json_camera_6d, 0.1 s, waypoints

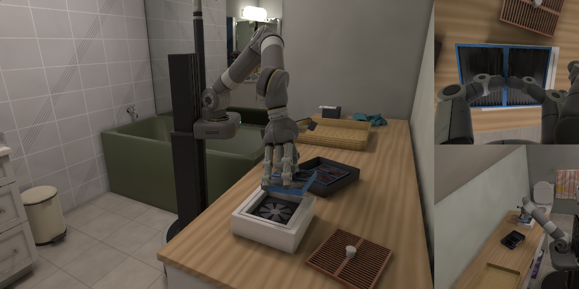R 217 94 829, 20 98 6, -55 16 -82, 1, tips 0 -14 157, 30 110 168, 0 9 160, -30 111 168. Base. Camera 509, -3 -95 -33
{"arm": {"position": [0.217, 0.094, 0.829], "rotation": [0.810, -0.128, -0.573, -0.553, 0.159, -0.818], "gripper": 0.001, "thumb": [0.000, -0.014, 0.157], "index": [0.030, 0.110, 0.168], "middle": [0.000, 0.009, 0.160], "ring": [-0.030, 0.111, 0.168]}, "base": [0.000, 0.000, 0.000]}

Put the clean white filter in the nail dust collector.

{"arm": {"position": [0.177, 0.125, 0.805], "rotation": [0.813, -0.124, -0.569, -0.549, 0.161, -0.820], "gripper": 0.000, "thumb": [0.000, -0.013, 0.157], "index": [0.030, 0.109, 0.168], "middle": [0.000, 0.007, 0.158], "ring": [-0.030, 0.116, 0.165]}, "base": [0.000, 0.000, 0.000]}
